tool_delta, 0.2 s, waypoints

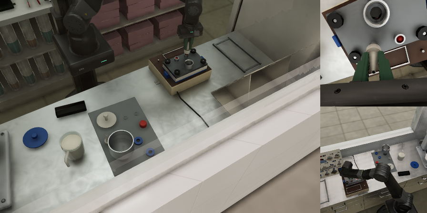R 165 919 1072, -1 100 0, -96 -1 -27, 14. Base. Camera 1099, 3 80 60, 100 -3 0

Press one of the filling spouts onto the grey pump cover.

R498498505501500500486 B500500500
